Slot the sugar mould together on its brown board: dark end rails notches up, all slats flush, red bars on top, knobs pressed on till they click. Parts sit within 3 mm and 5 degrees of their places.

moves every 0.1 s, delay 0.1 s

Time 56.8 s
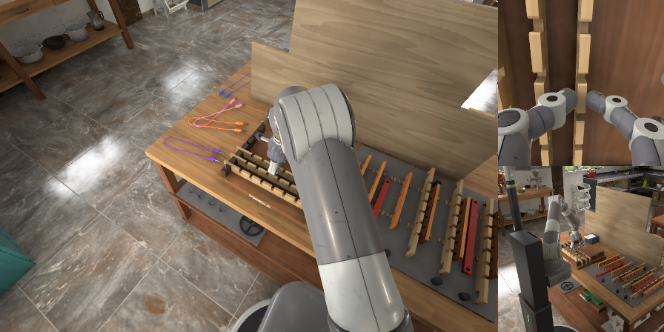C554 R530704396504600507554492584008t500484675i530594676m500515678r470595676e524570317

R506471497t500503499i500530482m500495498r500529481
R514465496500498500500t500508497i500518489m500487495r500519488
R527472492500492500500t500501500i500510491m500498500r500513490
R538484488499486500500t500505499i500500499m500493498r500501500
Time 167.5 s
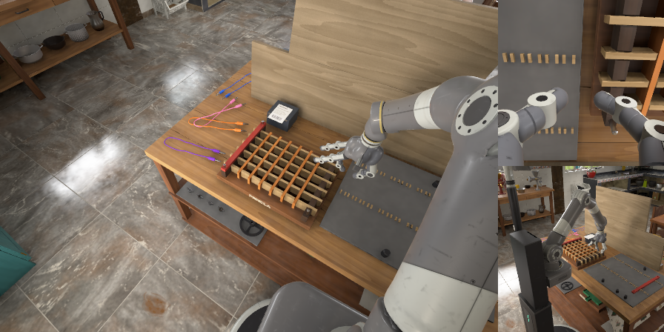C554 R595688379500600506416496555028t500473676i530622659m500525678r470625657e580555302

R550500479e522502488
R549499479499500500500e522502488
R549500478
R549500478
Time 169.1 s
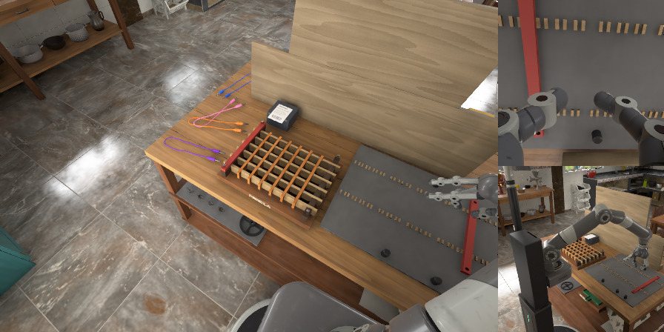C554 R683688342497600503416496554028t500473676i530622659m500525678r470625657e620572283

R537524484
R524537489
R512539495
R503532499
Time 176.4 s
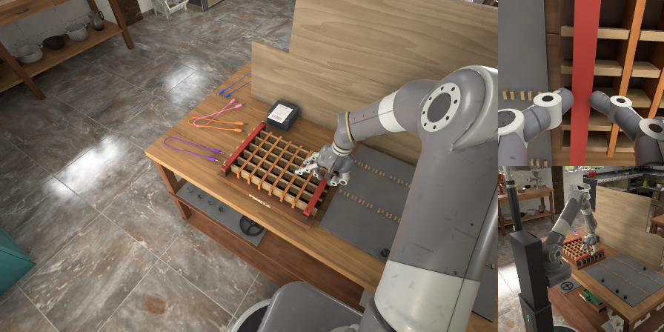C554 R572696377499600502416498554016t500480675i530605672m500519677r470597676e570557307

R500507499
R500506500
R500503500
hold
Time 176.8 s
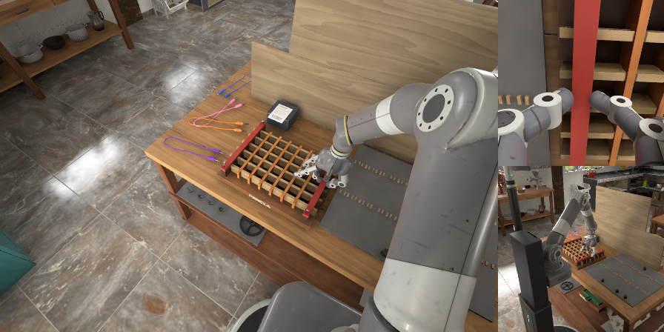C554 R571701377499600502416498554016t500480675i530605672m500519677r470597676e570558309

hold
Rt500510496i500502499m500485494
R500499500t500504499i500501500m500495499
R500498500t500499500m500501500
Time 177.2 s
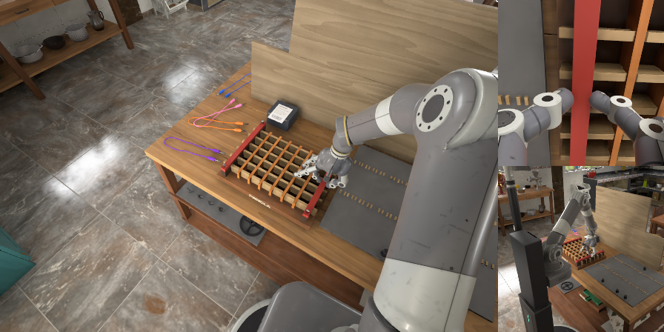C554 R571701377499600502416498554017t500480675i530606672m500519677r470597676e570559309

R500496500t500498500m500502500
R500489500t500496500m500502500
R501481498t500500499m500499500
R508473489t500495500i500507495m500504500r500509495
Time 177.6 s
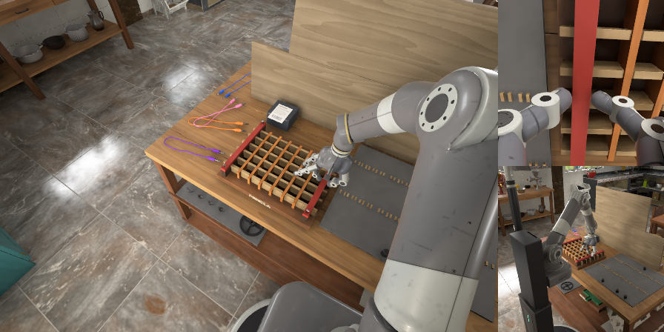C554 R571697377499600502416498554022t500477676i530605672m500522678r470597676e570557308

R516472478500501500500t500494500m500505500r500516490
R524481467500502501500i500513490m500505500r500520487
R530494460500503501500i500511492r500516489
R532500458t500498500r500512491
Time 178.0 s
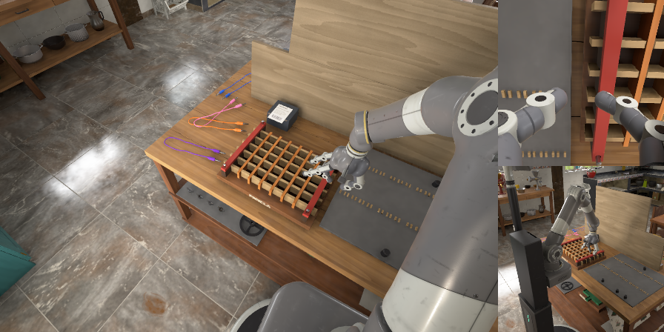C554 R578688368498600502416497555030t500472676i530609670m500526678r470611667e572549298

R532500457499503501500i500513489m500501500r500507494
R532500456499503501500i500509492r500505496
R532500457500503500500i500505496
R531500458500503500500i500505496
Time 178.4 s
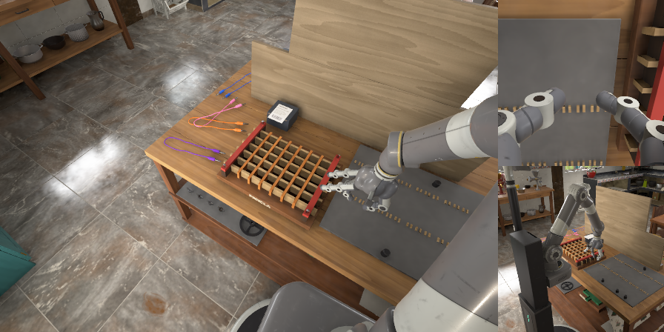C554 R592688349497600503419496558033t500471676i530620661m500527678r470623658e578543286

R531500457500502501500
R532500457500502501500
R532502457499503500500
R529512461499503500500
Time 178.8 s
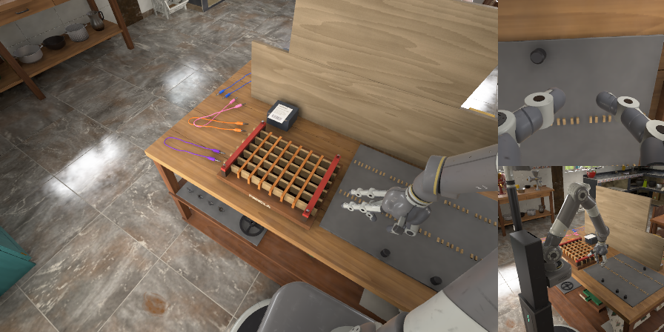C554 R606688330496600504421495561034t500471676i530623659m500527678r470625657e583540275

R525523467500502500500
R516533478
R508536490500501500500e522518518
R502529497
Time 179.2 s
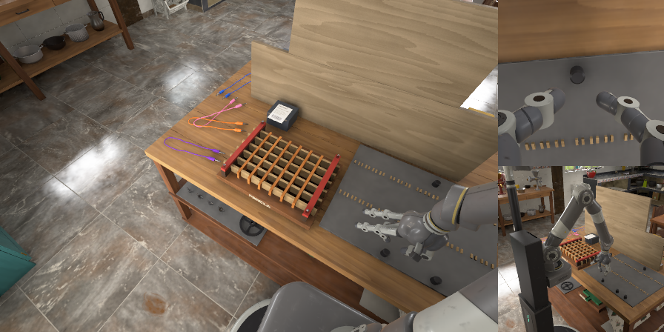C554 R617697316496600504423494563034t500471676i530623659m500527678r470625657e591543273

R500518500
R500507500
R499502500
hold
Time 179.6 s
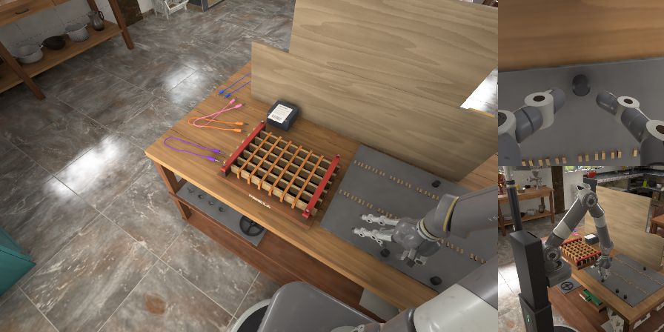C554 R618706315496600504423494564034t500471676i530623659m500527678r470625657e597548278

hold
R500507501
R499514501
R499514501
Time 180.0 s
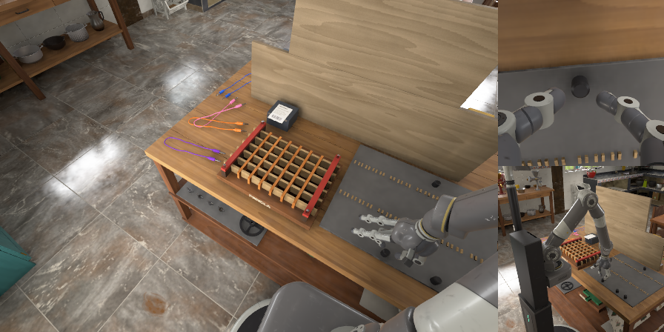C554 R617709316496600504423495564034t500471676i530623659m500527678r470625657e597549279

R499510501
R499508500
R500507500
R500504500
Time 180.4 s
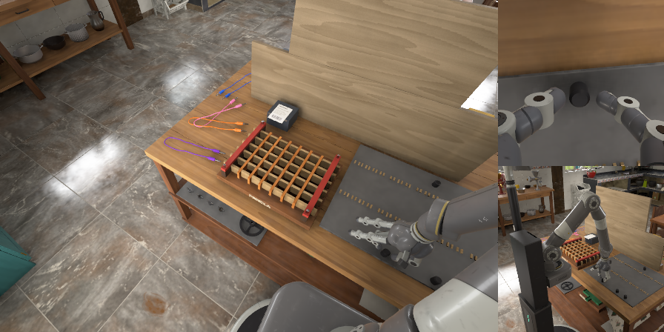C554 R617713316496600504423495564034t500471676i530623659m500527678r470625657e600552282

hold
hold
Rt500503500m500496500
Rt500507500m500494500
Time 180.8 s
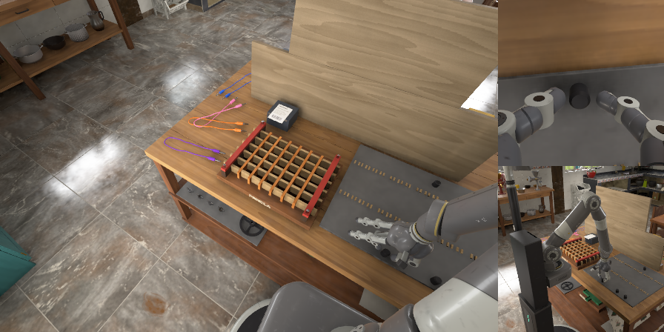C554 R617714316496600504423495564034t500471676i530623659m500527678r470625657e600553283

Rt500504499i500501499m500493498r500499501
Rt500502500i500502498m500498500r500500499
Rt500504500i500502498m500496500
Rr500501499
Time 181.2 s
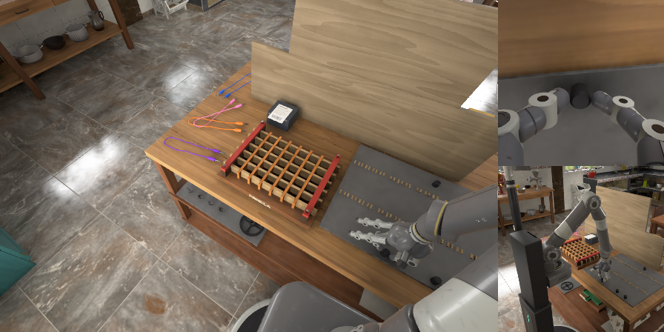C554 R617714316496600504423495564024t500475675i530623659m500522677r470623659e600553283

hold
Rt500503499i500501499m500493498r500503497
Rt500509496i500498502m500483493r500499501
Rt500515494i500494505m500475489r500494505
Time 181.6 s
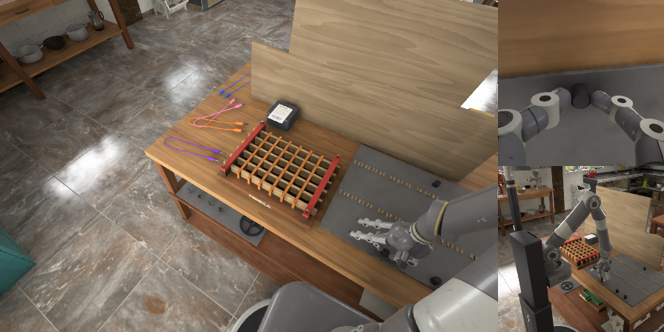C554 R617714316496600504423495564020t500477676i530622660m500520678r470621660e600553283

R500499500t500515494i500492506r500492506
R500491500t500516494i500492506m500476490r500492506
R500481500i500494504r500492505
R499468501i500498501r500492505
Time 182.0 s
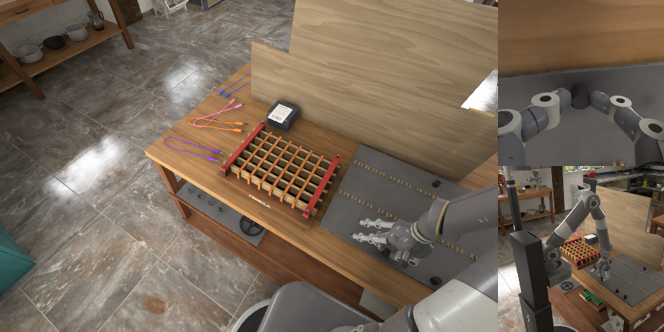C554 R617711316496600504423495564018t500478675i530609669m500519677r470613667e599552282

R496458502r500492505
R487455508499498500500i500503498r500492505
R476459514499497500500
R466471521500495500500
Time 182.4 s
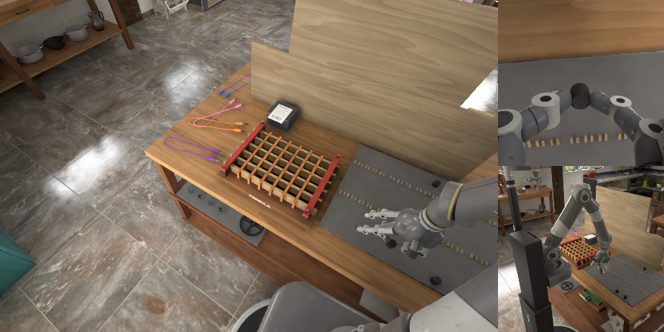C554 R613693318497600504422495563018t500478675i530604673m500519677r470603673e589542273

R458483524500493501500
R455493526499493501500
R454499528500494500500
R453500528500494500500
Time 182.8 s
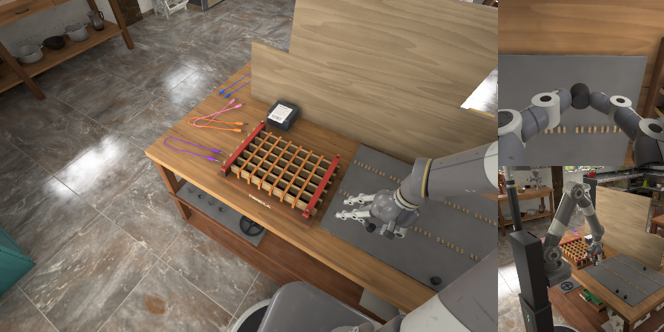C554 R595687329496600503417495555018t500478675i530605672m500519677r470601674e577537273

R454500527500493501500
R454500527500494501500
R454500527500494501500
R454500527501493500500
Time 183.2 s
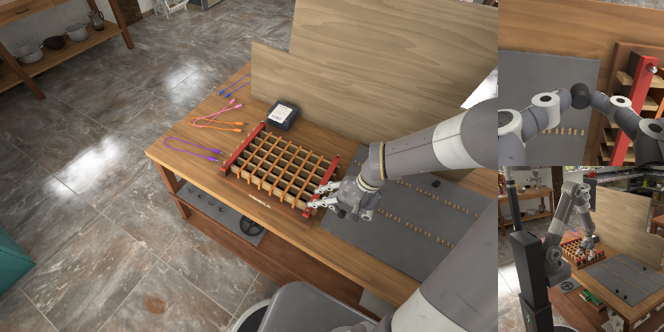C554 R574687340496600502412495547018t500478675i530605672m500519677r470601674e571538280

R454500527501493500500
R454500527500494501500
R454500527500494501500
R455500527501494500500
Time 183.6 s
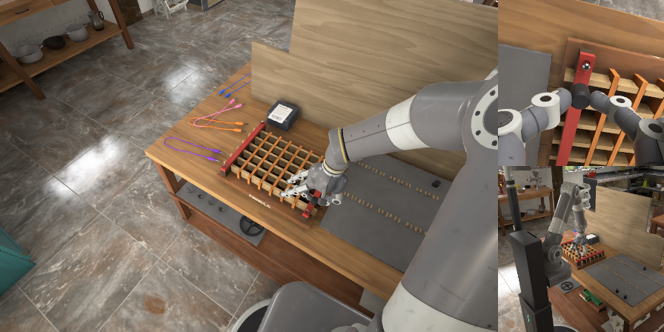C554 R556687351496600502408495539018t500478675i530605672m500519677r470601674e565541288

R455500527501494500500
R454500527500494501500
R454500527500493501500e480513520
R454500527501493500500e478513519
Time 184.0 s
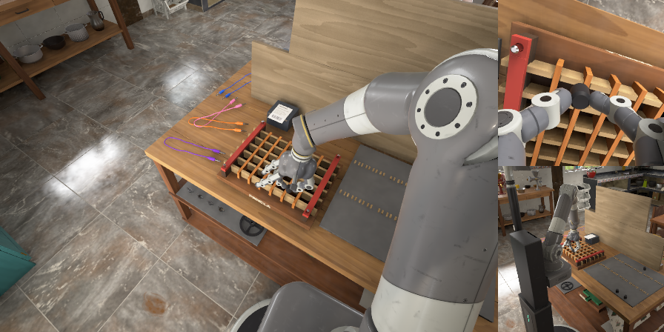C554 R533687364495600501404495529018t500478675i530606672m500519677r470601674e558546297

R454500526501494500500
R455500526500494500500
R455500527500494501500
R454500527501494501500
